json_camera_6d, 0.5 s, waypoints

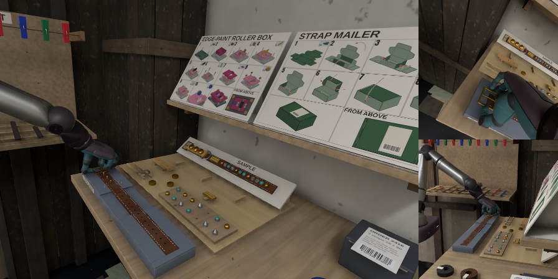R -370 110 815, -19 89 41, 75 -14 65, 28, tips 16 18 107, 16 78 108, 6 45 63, -10 43 55, -22 42 51. Base. Camera 402, 8 -95 -30
{"arm": {"position": [-0.370, 0.110, 0.815], "rotation": [-0.634, -0.433, 0.640, 0.750, -0.142, 0.647], "gripper": 0.028, "thumb": [0.016, 0.018, 0.107], "index": [0.016, 0.078, 0.108], "middle": [0.006, 0.045, 0.063], "ring": [-0.010, 0.043, 0.055], "little": [-0.022, 0.042, 0.051]}, "base": [0.000, 0.000, 0.000]}

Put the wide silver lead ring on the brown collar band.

{"arm": {"position": [-0.328, 0.091, 0.820], "rotation": [-0.630, -0.431, 0.646, 0.753, -0.135, 0.644], "gripper": 0.030, "thumb": [0.015, 0.015, 0.108], "index": [0.016, 0.078, 0.108], "middle": [0.006, 0.044, 0.069], "ring": [-0.010, 0.041, 0.060], "little": [-0.022, 0.041, 0.054]}, "base": [0.001, 0.000, 0.000]}
